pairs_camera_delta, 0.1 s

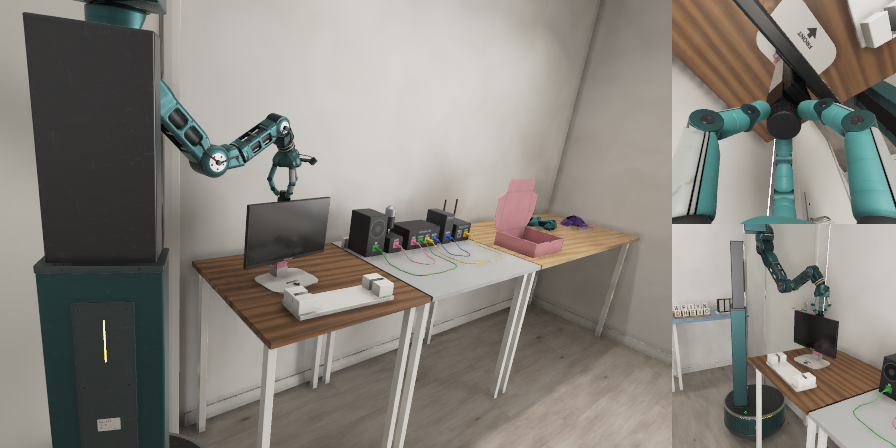R -181 -112 1451, -11 95 28, -48 19 -86, 32, tips 0 -24 152, 21 12 152, -21 12 152. Base. Camera 1408, 11 -96 -27

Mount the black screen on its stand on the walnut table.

position x=+0 y=+0 z=+0 rotation rx=+1.9 ry=-20.5 rz=-6.2 grip=+5 thumb thumb_x=+0 thumb_y=-2 thumb_z=+0 index index_x=+2 index_y=+1 index_z=+0 middle middle_x=-2 middle_y=+1 middle_z=+0 | base forward=+0 left=+0 turn_left=+0.0
